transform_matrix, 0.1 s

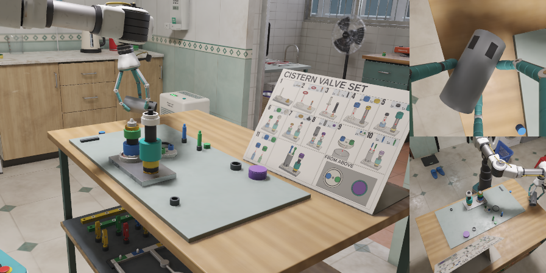R 635 -115 865, 11 -17 -98, -85 -53 0, 69, tips 0 -44 199, 34 22 199, -33 20 199. Base. Camera -409 -1216 1240, 76 57 -31, 61 -80 3
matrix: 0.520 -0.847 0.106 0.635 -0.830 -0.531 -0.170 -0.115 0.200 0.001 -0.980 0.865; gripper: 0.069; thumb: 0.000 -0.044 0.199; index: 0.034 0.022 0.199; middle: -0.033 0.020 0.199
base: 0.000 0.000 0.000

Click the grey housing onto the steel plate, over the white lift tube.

matrix: 0.518 -0.847 -0.122 0.581 -0.824 -0.532 0.194 -0.149 -0.230 0.000 -0.973 0.893; gripper: 0.054; thumb: 0.000 -0.031 0.198; index: 0.029 0.011 0.198; middle: -0.029 0.011 0.198
base: 0.000 0.000 0.001
